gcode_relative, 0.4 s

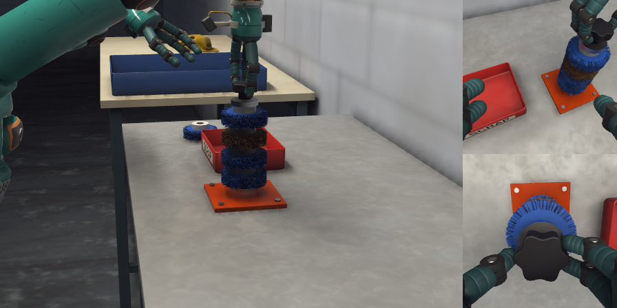R 595 -104 225, -1 -1 -100, 7 100 -1, 40, tips 0 -29 145, 12 28 146, -12 27 146. L 511 63 261, 66 -39 -65, -51 -86 0, 104, tips 0 61 145, 12 -60 147, -12 -60 147. Base. Camera 222 -1274 464, 27 92 -29, 96 -28 0

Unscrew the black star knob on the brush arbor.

T1 G91 G1 X-0.5 Y0.1 Z1.1 A0.7 B0.2 C45.0 S24.4
T1 M100 (thumb) 0.0 1.0 -0.6
T1 M100 (index) 0.0 -1.2 0.0
T2 G91 G1 X0.0 Y0.0 Z0.0 A0.0 B0.0 C0.0 S103.6
